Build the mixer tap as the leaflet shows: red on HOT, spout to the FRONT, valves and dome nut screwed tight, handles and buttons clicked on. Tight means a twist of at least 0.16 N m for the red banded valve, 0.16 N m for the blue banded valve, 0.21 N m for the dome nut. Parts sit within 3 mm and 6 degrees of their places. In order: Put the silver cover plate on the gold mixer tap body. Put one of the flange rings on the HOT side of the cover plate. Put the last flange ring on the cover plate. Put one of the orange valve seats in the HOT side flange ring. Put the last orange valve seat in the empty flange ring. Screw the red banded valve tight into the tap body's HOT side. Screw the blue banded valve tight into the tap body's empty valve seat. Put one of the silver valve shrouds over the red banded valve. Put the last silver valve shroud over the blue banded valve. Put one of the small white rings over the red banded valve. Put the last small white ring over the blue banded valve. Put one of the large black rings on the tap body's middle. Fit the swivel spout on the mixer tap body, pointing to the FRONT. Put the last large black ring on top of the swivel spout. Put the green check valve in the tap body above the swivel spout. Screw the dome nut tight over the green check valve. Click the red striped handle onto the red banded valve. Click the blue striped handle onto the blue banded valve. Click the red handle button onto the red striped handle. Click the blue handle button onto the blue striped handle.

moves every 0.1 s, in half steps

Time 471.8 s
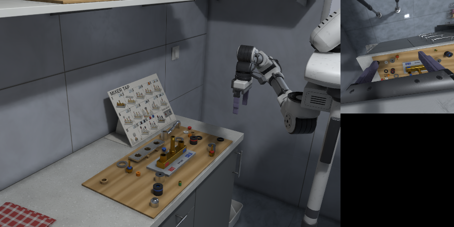C522 R581628575500600499451499413110e628601646

hold
E509501
E532503
E566506
E601510
E628512
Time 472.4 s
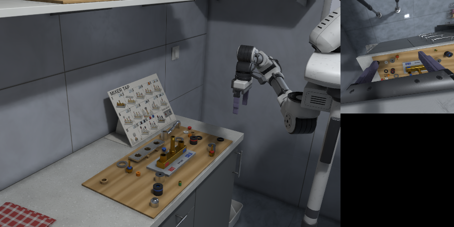C522 R581628575500600499451499413110e628601646

E642514
E641514
E626512
E598509
E561506
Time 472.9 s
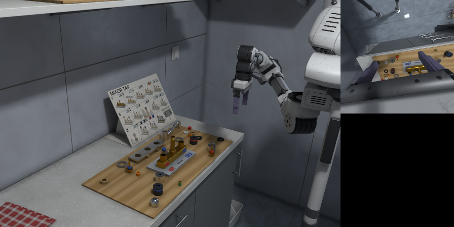C522 R581628575500600499451499413110e628601646

hold
hold
hold
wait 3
E498500
E485501
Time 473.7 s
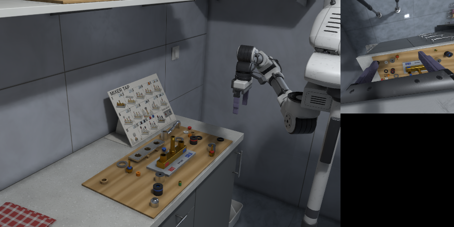C522 R581628575500600499451499413110e628601646

E459504
E425508
E391511
E365514
E348516
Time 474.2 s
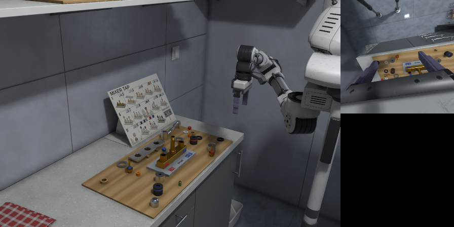C522 R581628575500600499451499413110e628601646

E343517
E349516
E368514
E396511
E432507
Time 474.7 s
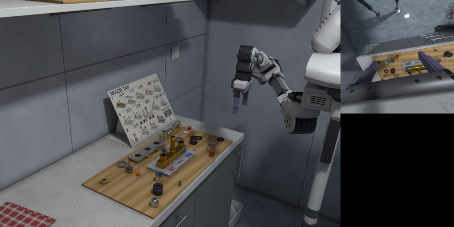C522 R581628575500600499451499413110e628601646

hold
hold
hold
hold
hold
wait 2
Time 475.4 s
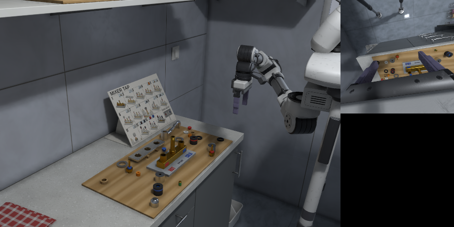C522 R581628575500600499451499413110e628601646

B501502500
B503507499
B506513498
B508520497
B511526496
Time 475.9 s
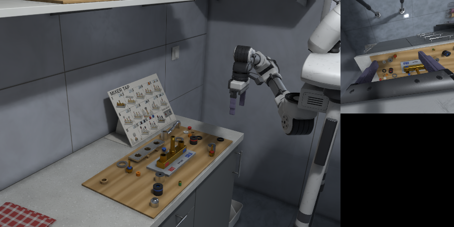C522 R577628571499600499450499413110e625601643

B513531495
B515535494
B517538494
B518541493
B519543493
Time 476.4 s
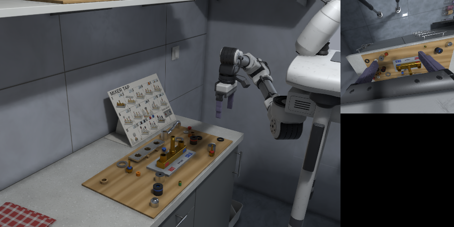C522 R561628562499600499449499414110e611601632

B519544493
B519544493
B518543493
B518541493
B516537494
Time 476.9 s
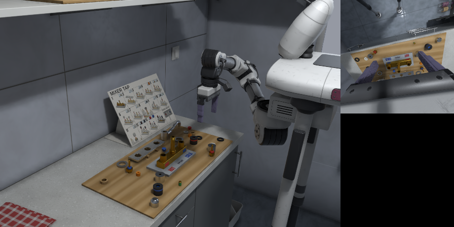C522 R542628550499600499446499416110e594601620

B515533495
B512528496
B510523496
B507518497
B505511498
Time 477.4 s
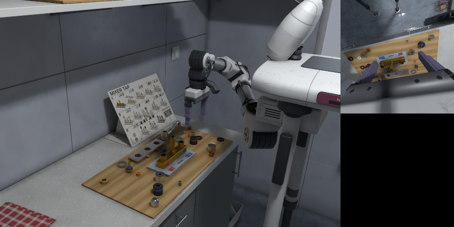C522 R532628544500600499445499416110e584601613

hold
hold
hold
hold
hold
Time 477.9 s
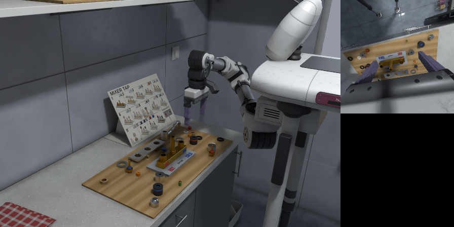C522 R532628544499600499445499416110e583601612

hold
hold
R485500517500512500464
R466504536500528500500
R446520560500548500500
R432538576500564500500
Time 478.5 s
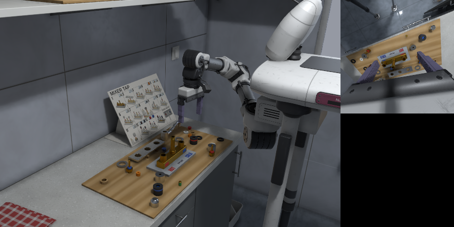C522 R526630551500600499431499428098e585601612

R423552584500570500500e520500501
R423558587501570502500
R423562584501568502500
R425566583501568502500
R426570580500566500500
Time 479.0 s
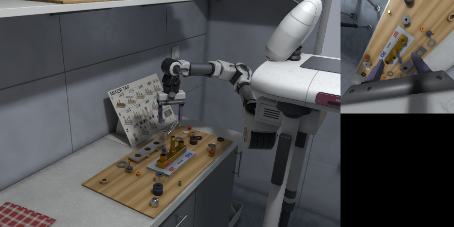C522 R507645573500600499402500480074e586602613

R427574579501564502500
R430580575501562502500
R433586573501560502500
R439592567501556502500
R444596561501552502500
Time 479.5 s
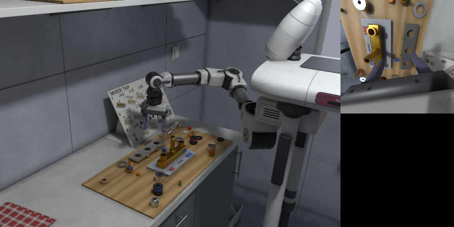C522 R491663591500600499404500529074e577609614

R453598548501542502500
R464594536501530502500
R480574520501516502500
R491550508
R498526501
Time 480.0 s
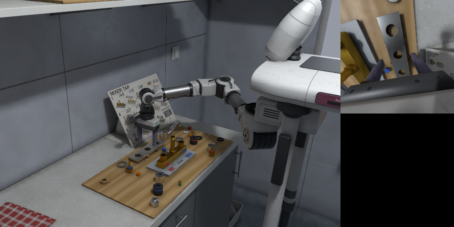C522 R482686601500600499416500554074e571618615

R497512499
hold
hold
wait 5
R503508505
R505518508
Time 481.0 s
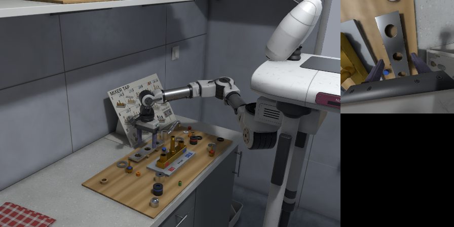C522 R482688601499600500416499554074e571619615

R507528507
R505530504
R501526502
R498522501
hold
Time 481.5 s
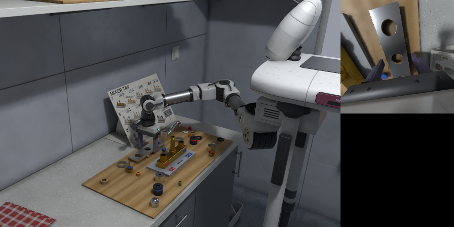C522 R483694602499600500416499554074e571623616

R500506500
hold
R502500499502500499460
R500500500502500499460
R500500500500500500460
hold
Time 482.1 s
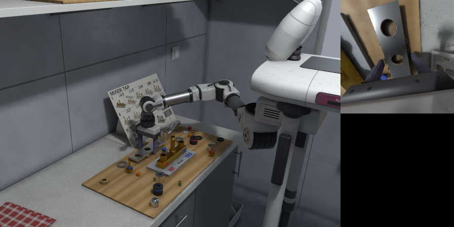C522 R483695602500600500416500554074e571623616

hold
R500500500500500500460
R500500500500500500490
R500500500500500500490
R500500500500500500490
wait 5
R500478500
R503450498
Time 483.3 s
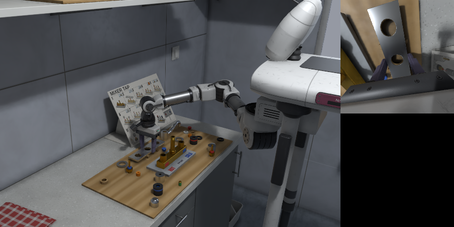C522 R483695602500600500416500554056e571622616

R512414492499500498500
R525392484498500497500
R543390471497500495500
R562402459496500493500
R579422448495498489500
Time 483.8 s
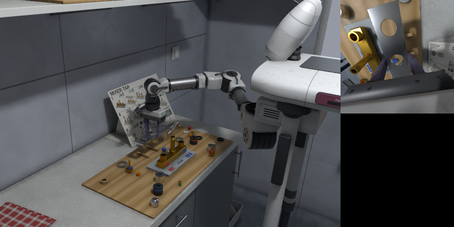C522 R491670596502600498416503554056e578610614

R590442441494500487500
R594470438492500488500
R588494445493500490500
R560524463495500492500
R525546484
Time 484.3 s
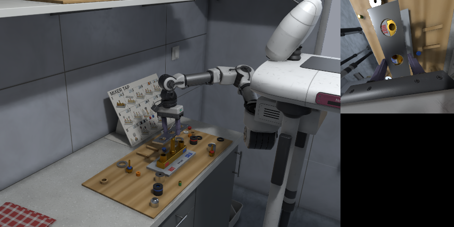C522 R512664583511599493416512554056e591605614

R504556495
R499554498
R501544497
R502532499
R500518500
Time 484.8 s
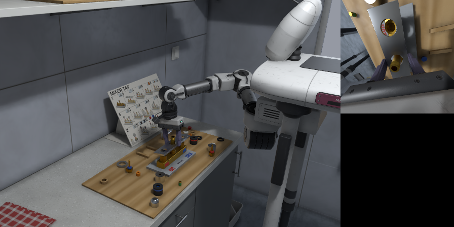C522 R512677582512599493417514553056e590611616

R500508500
hold
hold
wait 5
R498502501
R496506501
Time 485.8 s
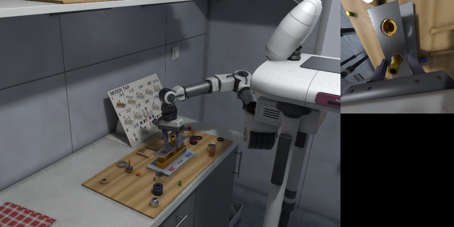C522 R512679582512599493417514553056e590611616

R496508501
R500506500
R503506498
R503504498
R503504498502500503500
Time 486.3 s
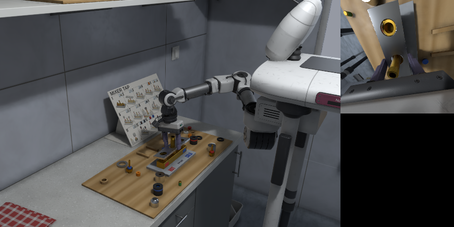C522 R512681582511599493417513554056e590612616

R502502499503500508500
R500502500508500516500
R498502501512500518500
R498500501510500515500
hold
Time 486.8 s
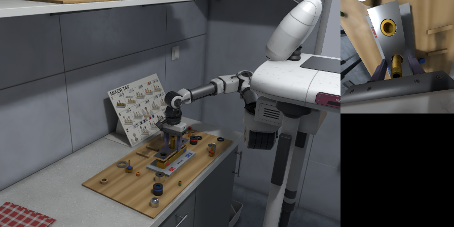C522 R512681582499600500416499554056e595612616

hold
hold
R500510500
R500522500500500500510
R500524500
R500516500
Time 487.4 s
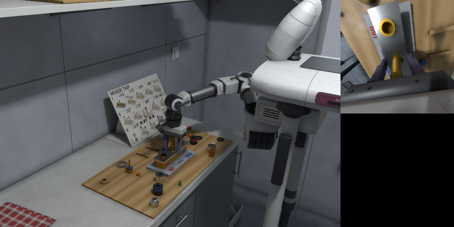C522 R512685582499600500416500554056e595613617

hold
hold
hold
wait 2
R500478500
R499452498
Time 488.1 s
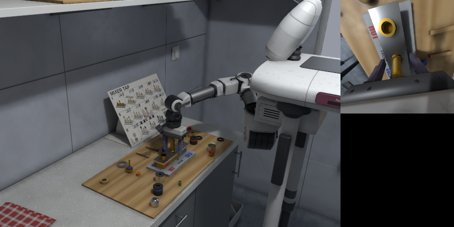C522 R512685582499600500416500554066e595613617

R494420499
R484400498
R465392494e470468491
R445402489e442488495
R418434484e412494493
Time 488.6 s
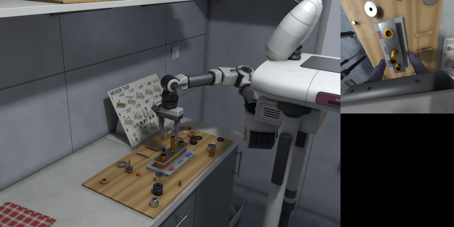C522 R506661581499600500416499554066e590605614

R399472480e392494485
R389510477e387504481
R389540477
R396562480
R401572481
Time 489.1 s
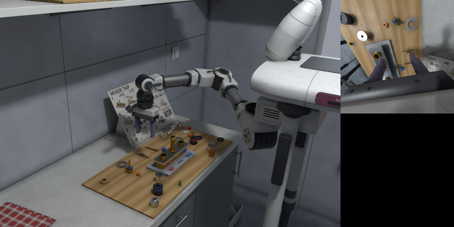C522 R479664576500600500416500554066e563608610

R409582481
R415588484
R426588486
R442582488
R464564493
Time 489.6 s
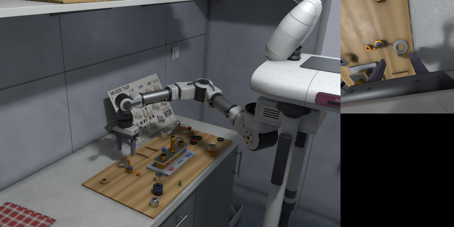C522 R459684572500600500416500554066e544620603

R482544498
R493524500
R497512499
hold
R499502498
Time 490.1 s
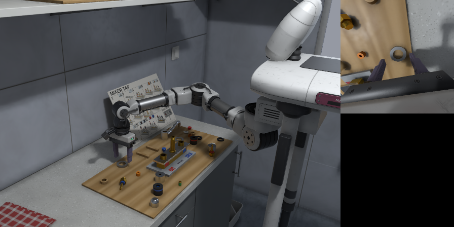C522 R457690572499600500416499554066e541623602

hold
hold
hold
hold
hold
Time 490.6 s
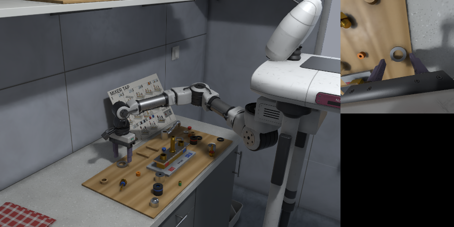C522 R457690572499600500416499554066e541623602

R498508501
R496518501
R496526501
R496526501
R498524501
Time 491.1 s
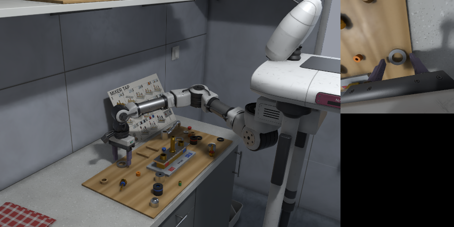C522 R456695572499600500416500554066e540625602

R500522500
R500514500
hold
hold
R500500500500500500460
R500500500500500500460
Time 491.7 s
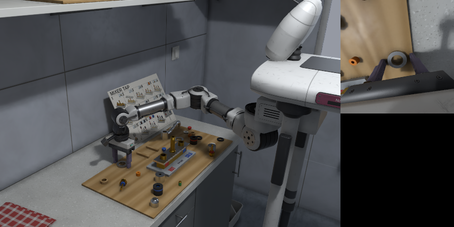C522 R456698572499600500416499554066e540627602

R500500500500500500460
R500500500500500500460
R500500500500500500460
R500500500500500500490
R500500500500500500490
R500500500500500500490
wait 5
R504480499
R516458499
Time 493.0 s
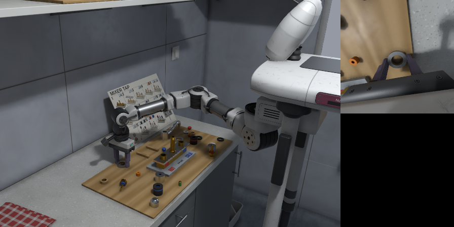C522 R456697572500600500416500554049e540626602

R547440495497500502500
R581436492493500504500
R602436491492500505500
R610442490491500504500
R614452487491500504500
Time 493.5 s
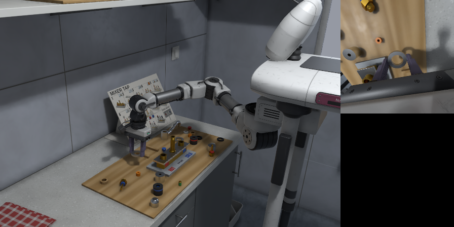C522 R473683570495600496416498554049e559617611

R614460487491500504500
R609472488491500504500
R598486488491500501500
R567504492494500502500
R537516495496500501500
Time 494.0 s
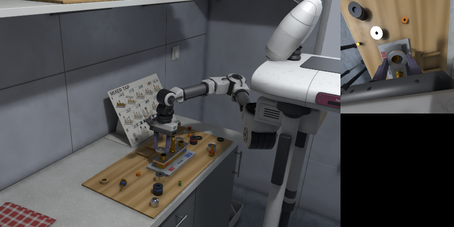C522 R500676567491599489416499554049e584616617

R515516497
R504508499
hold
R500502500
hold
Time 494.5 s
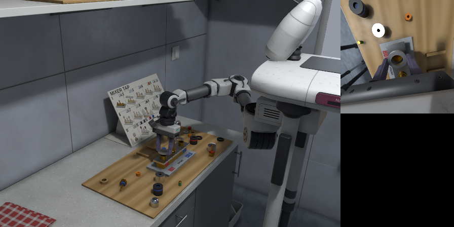C522 R502678566491599487416500554049e586617617

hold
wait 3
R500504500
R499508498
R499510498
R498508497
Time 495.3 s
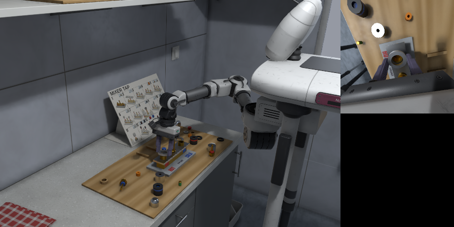C522 R502679566491599488416500554049e585618617

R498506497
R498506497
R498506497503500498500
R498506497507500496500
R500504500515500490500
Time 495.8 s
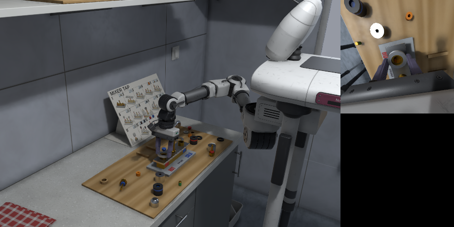C522 R502681566493599490416500554049e583617617

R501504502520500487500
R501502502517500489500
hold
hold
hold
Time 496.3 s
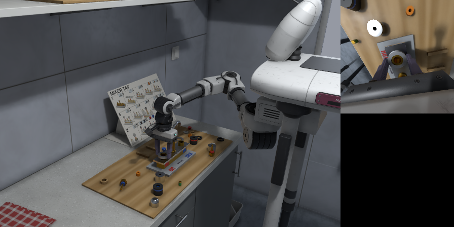C522 R502682566500600500416500554049e576612615

hold
R500508500500500500511
R500516500
R500514500
hold
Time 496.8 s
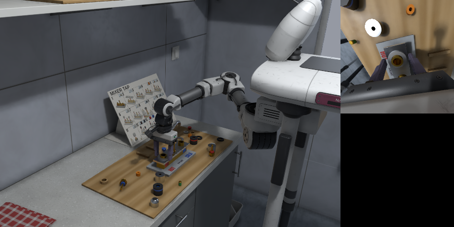C522 R502684566500600500416500554060e576613615

hold
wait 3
R500478500
R501452504
R504420517
R509404532500500500505
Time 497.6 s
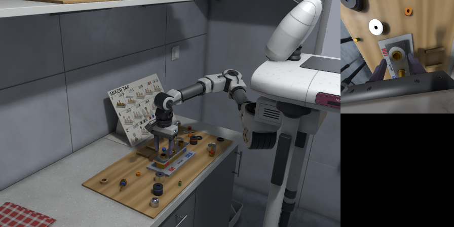C522 R502677566500600500416500554060e578609614

R519412562
R527438588
R531474609
R533502615
R533526615
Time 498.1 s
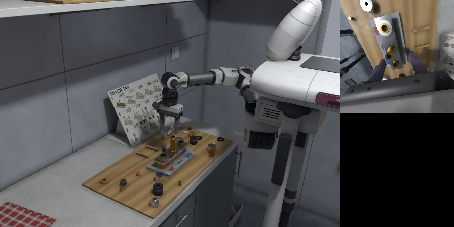C522 R509662589500600500416500554065e595608615

R533540612
R531552609
R530558607
R529564603
R528566597
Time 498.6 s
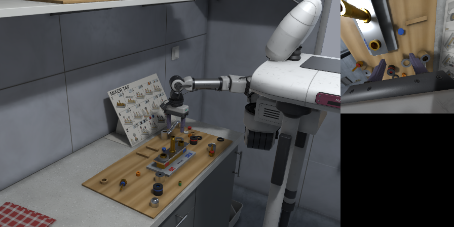C522 R517675617500600500416500554065e607618617

R524566587501500502500
R519564573
R514550551
R507534529
R503518512
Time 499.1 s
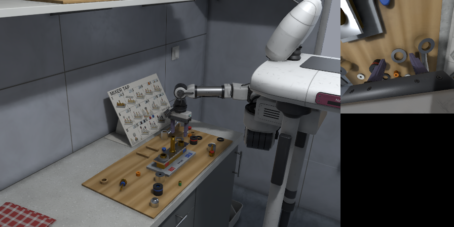C522 R522689633500600500416500554065e610626617

R502508506
R501502502
hold
hold
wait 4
R499510503
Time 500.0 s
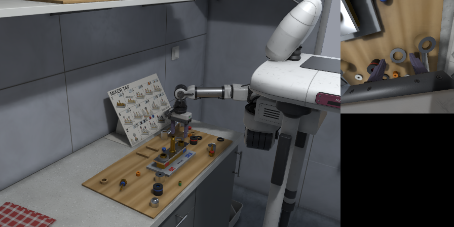C522 R522690634500600500416499554065e611627617

R501520504
R499526503
R499524503
R498524501
R500524500
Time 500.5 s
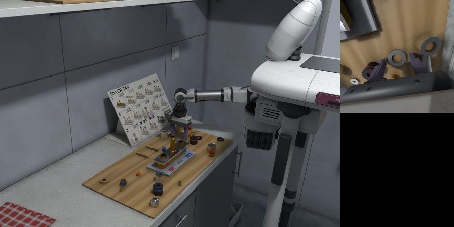C522 R522696635500600500416499554065e610629618

R500516500
hold
hold
R500500500500502500460
R500500500500502500460
